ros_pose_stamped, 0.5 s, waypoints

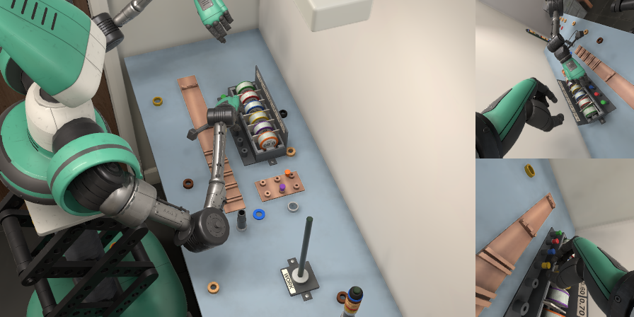R 514 40 61, 45 -5 -89, 16 99 2, 11, tips 16 30 124, 16 65 125, 5 45 101, -10 42 58, -22 41 52. L 541 183 285, 40 -7 -91, 17 98 -1, 16, tips 15 -25 124, 15 -68 126, 6 -44 74, -10 -40 66, -21 -39 60. Base. Camera -47 -1054 1540, 27 53 -80, 89 -46 0
right_pose: {position: {x: 0.5140, y: 0.0397, z: 0.0608}, orientation: {x: 0.081, y: 0.968, z: -0.009, w: 0.235}}
right_gripper: {position: 0.0106}
right_thumb: {thumb_x: 0.0159, thumb_y: 0.0295, thumb_z: 0.1241}
right_index: {index_x: 0.0160, index_y: 0.0650, index_z: 0.1250}
right_middle: {middle_x: 0.0053, middle_y: 0.0452, middle_z: 0.1014}
right_ring: {ring_x: -0.0097, ring_y: 0.0419, ring_z: 0.0576}
right_little: {little_x: -0.0219, little_y: 0.0408, little_z: 0.0523}
left_pose: {position: {x: 0.5405, y: 0.1834, z: 0.2853}, orientation: {x: 0.084, y: 0.975, z: -0.020, w: 0.205}}
left_gripper: {position: 0.0156}
left_thumb: {thumb_x: 0.0153, thumb_y: -0.0253, thumb_z: 0.1243}
left_index: {index_x: 0.0150, index_y: -0.0683, index_z: 0.1257}
left_middle: {middle_x: 0.0062, middle_y: -0.0437, middle_z: 0.0739}
left_ring: {ring_x: -0.0098, ring_y: -0.0402, ring_z: 0.0656}
left_little: {little_x: -0.0210, little_y: -0.0387, little_z: 0.0598}
base: {forward: 0.0000, left: 0.0000, turn_left: 0.000}

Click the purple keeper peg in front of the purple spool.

right_pose: {position: {x: 0.5213, y: -0.0544, z: 0.0874}, orientation: {x: 0.144, y: 0.960, z: -0.030, w: 0.239}}
right_gripper: {position: 0.0116}
right_thumb: {thumb_x: 0.0152, thumb_y: 0.0276, thumb_z: 0.1241}
right_index: {index_x: 0.0157, index_y: 0.0660, index_z: 0.1251}
right_middle: {middle_x: 0.0060, middle_y: 0.0436, middle_z: 0.0757}
right_ring: {ring_x: -0.0097, ring_y: 0.0405, ring_z: 0.0652}
right_little: {little_x: -0.0218, little_y: 0.0403, little_z: 0.0573}
left_pose: {position: {x: 0.5405, y: 0.1833, z: 0.2853}, orientation: {x: 0.084, y: 0.975, z: -0.020, w: 0.206}}
left_thumb: {thumb_x: 0.0155, thumb_y: -0.0256, thumb_z: 0.1242}
left_index: {index_x: 0.0148, index_y: -0.0681, index_z: 0.1256}
left_middle: {middle_x: 0.0061, middle_y: -0.0433, middle_z: 0.0737}
left_ring: {ring_x: -0.0099, ring_y: -0.0402, ring_z: 0.0654}
left_little: {little_x: -0.0206, little_y: -0.0386, little_z: 0.0598}
base: {forward: 0.0000, left: -0.0001, turn_left: 0.000}
